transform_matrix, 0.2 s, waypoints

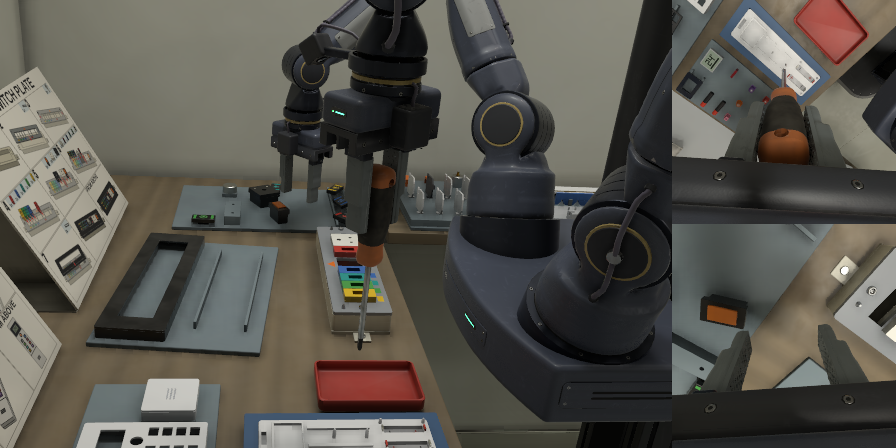R 394 -326 90, 0 0 -100, -66 75 0, 57. L 364 251 281, 0 0 -100, -79 -61 1, 33. Base. Camera 481 869 529, -12 -91 -38, -99 10 7
right matrix: -0.752 -0.659 -0.004 0.394 -0.659 0.752 0.001 -0.326 0.002 0.003 -1.000 0.090; gripper: 0.057
left matrix: 0.610 -0.793 -0.003 0.364 -0.793 -0.610 -0.005 0.251 0.002 0.005 -1.000 0.281; gripper: 0.033
base: 0.000 0.000 0.000

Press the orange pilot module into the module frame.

right matrix: -0.885 -0.465 0.005 0.414 -0.465 0.885 0.001 -0.359 -0.005 -0.002 -1.000 0.089
left matrix: 0.610 -0.793 -0.004 0.364 -0.793 -0.610 -0.004 0.252 0.001 0.005 -1.000 0.281; gripper: 0.000
